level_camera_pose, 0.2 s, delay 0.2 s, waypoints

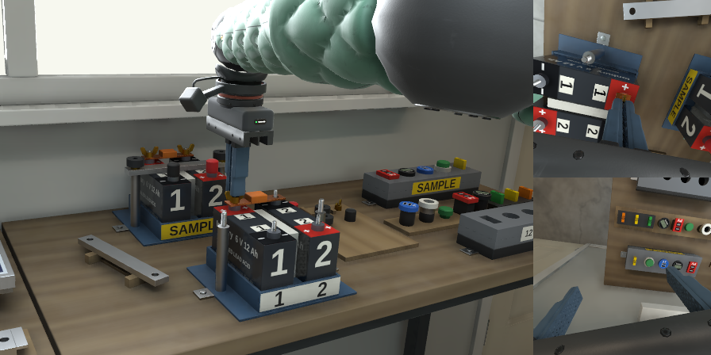R 525 56 1305, 0 100 0, -63 0 -78, 110. L -27 267 840, 0 100 0, -52 0 85, 3. Base. Camera 400, 2 29 96, 100 -6 0
R631514576500600500437500422110 L493567460500600500448500585003 B500500500

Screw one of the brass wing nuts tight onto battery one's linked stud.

L493567460500600500449500586016
